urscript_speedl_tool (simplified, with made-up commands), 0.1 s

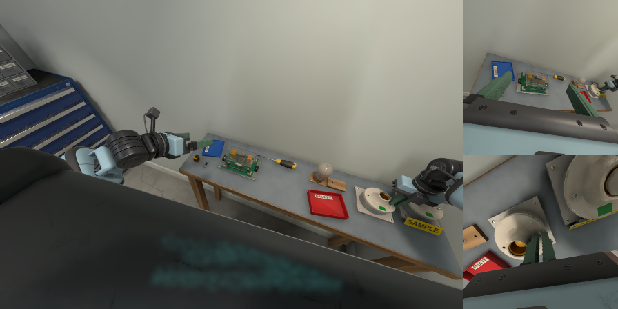R 635 577 254, -1 100 -1, 84 0 -54, 8. L -117 360 386, 61 44 66, 79 -27 -55, 110. Base. Camera 640, 0 75 66, 100 0 0

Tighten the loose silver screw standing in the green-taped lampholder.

right: speedl(in_tool([-0.011, 0.026, -0.030, 0.05, -0.04, -2.09]), a=5)
right: rq_move(202)
left: speedl(in_tool([0.000, 0.000, 0.000, 0.00, 0.00, 0.00]), a=5)
left: rq_move(0)
set_base([0.000, 0.000, 0.00])
